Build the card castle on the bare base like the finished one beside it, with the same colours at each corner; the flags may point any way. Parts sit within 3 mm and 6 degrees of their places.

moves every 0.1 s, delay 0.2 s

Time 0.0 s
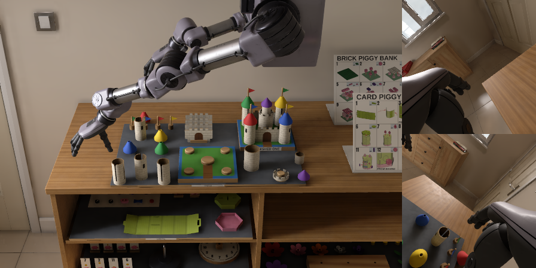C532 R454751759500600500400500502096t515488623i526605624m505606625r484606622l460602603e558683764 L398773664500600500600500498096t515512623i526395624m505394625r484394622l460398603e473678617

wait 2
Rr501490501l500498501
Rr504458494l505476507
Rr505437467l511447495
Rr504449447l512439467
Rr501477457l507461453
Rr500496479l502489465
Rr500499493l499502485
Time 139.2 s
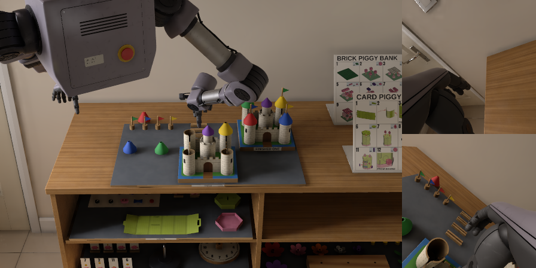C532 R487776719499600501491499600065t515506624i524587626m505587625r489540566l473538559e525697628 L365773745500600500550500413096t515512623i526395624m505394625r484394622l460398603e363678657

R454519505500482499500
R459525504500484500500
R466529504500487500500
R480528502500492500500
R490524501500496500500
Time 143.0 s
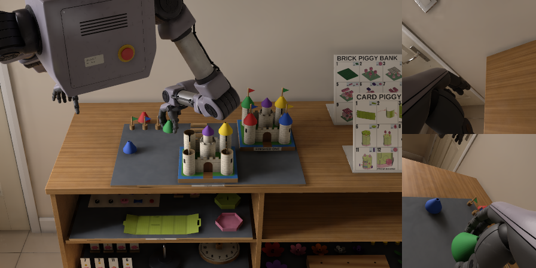C532 R464785720500600501435500576047t514515624i523577625m505577625r488541558l473538553e511709632 L365773745500600500550500413096t515512623i526395624m505394625r484394622l460398603e363678657

R528501494500486500500t501508499i500497500r500501499
R518508497500491500500m500496499r500501500
R508508497t501507499r500500501
R503503500
R501501501500500500500t501508499m500495499
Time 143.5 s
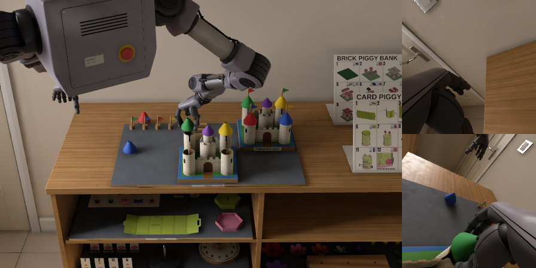C532 R480782716500600500415500553048t515515624i523578626m505578625r488543556l472539552e531690643 L365773745500600500550500413096t515512623i526395624m505394625r484394622l460398603e363678657

R500500500t501510499i500496499
R500500500r500501499l500501500
R500504500m500494499
R500508501499499501500t501511499i500495500l500501499
R500509501t501512499
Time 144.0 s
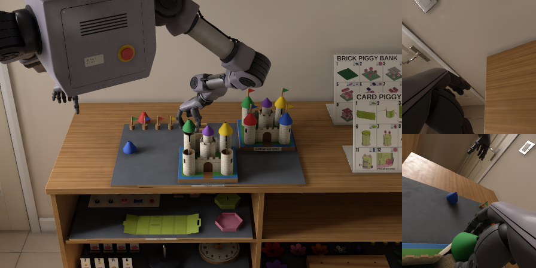C532 R481783716500600500414500552047t515515624i523578625m505578625r488543556l472540551e531691643 L365773745500600500550500413096t515512623i526395624m505394625r484394622l460398603e363678657

R500508501
R499505500t500511499
Rt500509499i500496499
Rt500508499m500495499
Rt500507499i500497499m500496499l500500501
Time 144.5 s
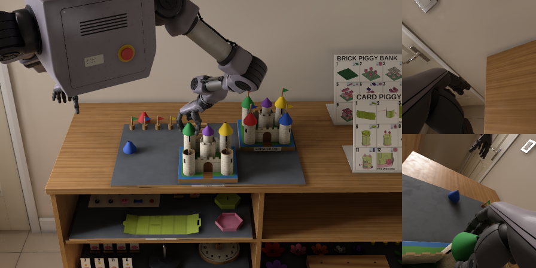C532 R481787716499600499414499551047t515515624i523578626m505578625r488543556l472541551e528693643 L365773745500600500550500413096t515512623i526395624m505394625r484394622l460398603e363678657

Rt500505500i500498500
Rt500502500i500499500m500499500l500499500
R500500499t501500500i500501500m500501500l500500499
Rt501500500
Rt500499500i500501500m500501500
Ri500501500m500501500
Rt500497500i500503500m500503500
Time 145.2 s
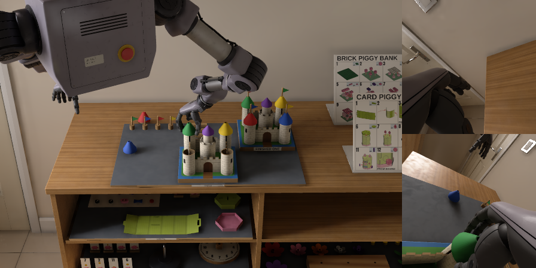C532 R481787716499600499414499551050t515514624i523579625m505579625r488543556l472540550e529693643 L365773745500600500550500413096t515512623i526395624m505394625r484394622l460398603e363678657

Rt500494500i501506500m500507500r500499503l500499503
Rt500495500m500506500r500498506l500499504
Rr500497507l500499504
R500498500m500501500r500498506l500499505
R500487501t500498500i500502500m500502500r500499504
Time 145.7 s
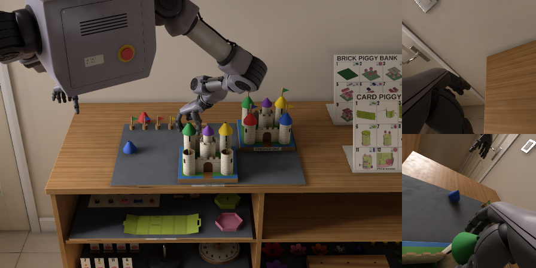C532 R481787716499600499414499551062t515508624i524585625m505586625r488541560l472540553e528693643 L365773745500600500550500413096t515512623i526395624m505394625r484394622l460398603e363678657

R497476501r500500503l500499504
R485468503m500501500l500499502
R469469505l500499502
R454484508
R446503509
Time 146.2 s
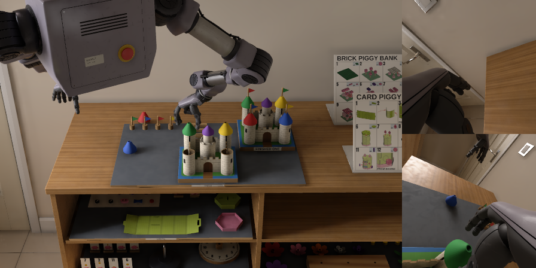C532 R478778716499600499414499551066t515506624i524587625m505587625r489540566l473538559e533688645 L365773745500600500550500413096t515512623i526395624m505394625r484394622l460398603e363678657

R441514509
R442519510501500499500
R443520510
R443522509
R450525508
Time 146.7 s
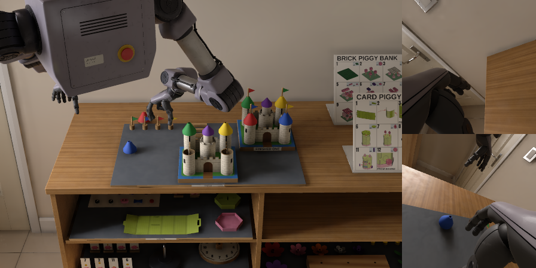C532 R447780722500600500414500551066t515506624i524587625m505587625r489540566l473538560e497716640 L365773745500600500550500413096t515512623i526395624m505394625r484394622l460398603e363678657

R456528508
R470526505
R484523502
R494514500
R498505500
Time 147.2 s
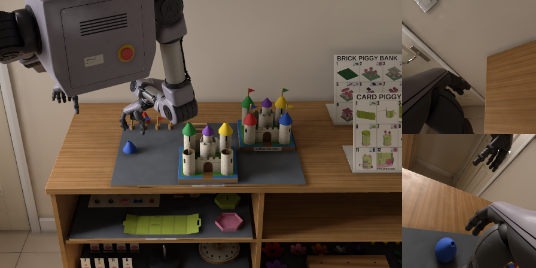C532 R425792726500600500414500551066t515506624i524587625m505587625r489540566l473538560e474722643 L365773745500600500550500413096t515512623i526395624m505394625r484394622l460398603e363678657

hold
hold
R496509498
R492519497
R492527497
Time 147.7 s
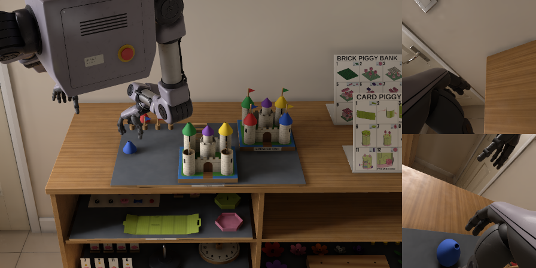C532 R424796726500600500414500551066t515506624i524587625m505587625r489540566l473538560e471722644 L365773745500600500550500413096t515512623i526395624m505394625r484394622l460398603e363678657

R496531499
R500528500
R501520500
R500510500
hold
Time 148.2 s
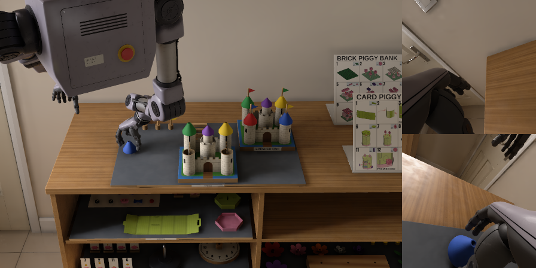C532 R421810725500600500414500551066t515506624i524587625m505587625r489540566l473538560e465722649 L365773745500600500550500413096t515512623i526395624m505394625r484394622l460398603e363678657

R500500500
hold
Rt500502500i500498500m500498500
Rt500505500i499494500m500495500
Rt500508500m500492500
Rt500504500i499495500m500495500
Rt500504500i500495500m500495500
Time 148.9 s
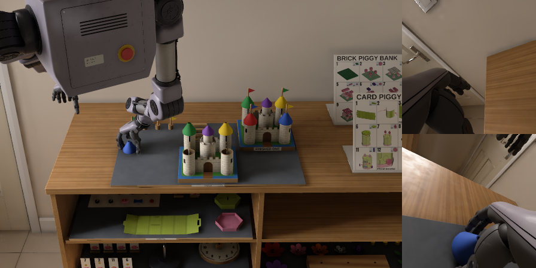C532 R421812725500600500414500551059t515509624i524583625m505584625r489540566l473538560e464722650 L365773745500600500550500413096t515512623i526395624m505394625r484394622l460398603e363678657

Rt500504500m500496500
Rm500497500
Rt501502500i500499500m500499500
Rt501507499i500496500m500497499r500500498l500500498
Rt501513498i500494499m500494498r500500497
R500498500t501514498i500493499l500500497
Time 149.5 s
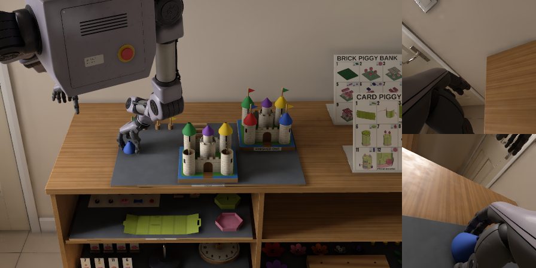C532 R421812725500600500414500551050t515513625i523578625m505578626r489540566l473538560e464722650 L365773745500600500550500413096t515512623i526395624m505394625r484394622l460398603e363678657

R502488500500501500500t500515498i499491499m500492498r500500497
R505476498500503500500t500514498i499492499m500492499r500500497l500500498
R514468493500509499500t500513498m500493499l500500498
R522465489500514500500t501512499i500494499r500500497l500500498
R530468486500519500500t501510499m500495499l500500498
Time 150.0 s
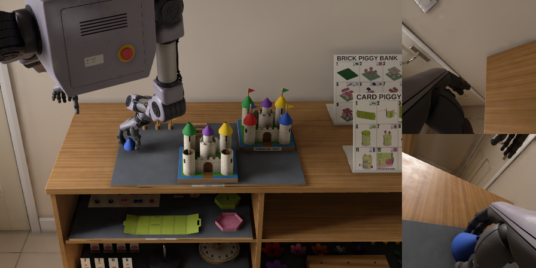C532 R422807725500600500415500553046t514515624i523577625m505577625r489540562l473538556e467722646 L365773745500600500550500413096t515512623i526395624m505394625r484394622l460398603e363678657

R535473485500522500500t501509499i500495500r500501497l500501498
R536477483500523500500t501508499i500496500m500496499l500501498
R537480482500523500500t501507500l500501498
R538482483500524500500i500497499m500497499r500501499l500501499
R538483483500524500500t501506500r500501500
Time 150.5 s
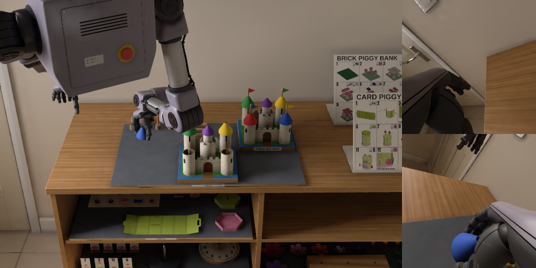C532 R440790717500600500442500581047t514514624i523577625m505577625r488541557l473539553e484719623 L365773745500600500550500413096t515512623i526395624m505394625r484394622l460398603e363678657

R537483483500524500500r500501501
R538482483500524500500t501508499l500500501
R538483483500524500500t501511499i500495500m500495500
R537483483500524499500t501512498i500494500m500495499r500500499l500501499
R537483482500524499500m500494499
